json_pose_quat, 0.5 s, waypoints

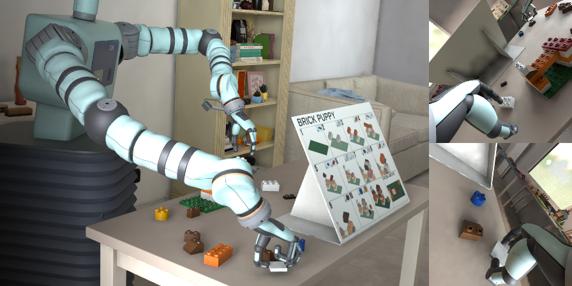R 636 -468 9, 0 0 -100, 96 27 0, 16, tips 14 20 91, 15 60 91, 6 38 53. L 502 102 103, 0 0 -100, -86 52 0, 28, tips 13 -11 104, 12 -67 105, 5 -36 62. Base. Camera 658 -1454 467, -15 96 -22, 99 17 5
{"right": {"position": [0.636, -0.468, 0.009], "rotation": [0.000, -0.602, -0.798, -0.001], "gripper": 0.016, "thumb": [0.014, 0.020, 0.091], "index": [0.015, 0.060, 0.091], "middle": [0.006, 0.038, 0.053]}, "left": {"position": [0.502, 0.102, 0.103], "rotation": [0.001, 0.492, -0.871, 0.001], "gripper": 0.028, "thumb": [0.013, -0.011, 0.104], "index": [0.012, -0.067, 0.105], "middle": [0.005, -0.036, 0.062]}, "base": [0.000, 0.000, 0.000]}

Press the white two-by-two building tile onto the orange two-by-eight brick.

{"right": {"position": [0.617, -0.423, 0.088], "rotation": [0.000, -0.461, -0.888, 0.000], "gripper": 0.001, "thumb": [0.015, 0.032, 0.086], "index": [0.016, 0.047, 0.087]}, "left": {"position": [0.501, 0.102, 0.103], "index": [0.012, -0.066, 0.105], "middle": [0.005, -0.036, 0.063]}}
